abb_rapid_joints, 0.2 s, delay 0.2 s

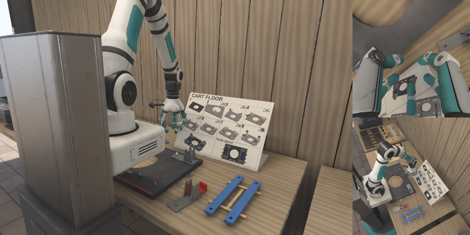R joints -15 22 122 1 36 19, 480 113 117, -1 1 -100, 100 -10 -1, 54, tips 0 -36 147, 32 -10 146, 20 28 146, -20 28 146, -32 -10 146. Torso joints 693. Base. Camera -315 -508 464, 77 58 -28, 60 -80 1
MoveAbsJ [-14.7,21.8,122.5,1.1,36.0,19.3], vmax, fine, tool0;
g_MoveTo 53.5;
Set_thumb [0.0,-35.8,146.6];
Set_index [31.9,-10.3,146.2];
Set_middle [19.7,27.7,146.4];
Set_ring [-20.3,27.9,146.3];
Set_little [-31.8,-10.0,146.2];
Set_torso [692.6];
Set_base [0.0,0.0,0.0];

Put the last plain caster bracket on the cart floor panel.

MoveAbsJ [-25.5,31.7,106.4,0.1,41.7,35.8], vmax, fine, tool0;
g_MoveTo 53.9;
Set_thumb [0.0,-35.1,147.1];
Set_index [32.4,-10.7,146.4];
Set_middle [20.4,28.0,146.7];
Set_ring [-20.1,27.8,146.0];
Set_little [-32.3,-10.3,146.4];
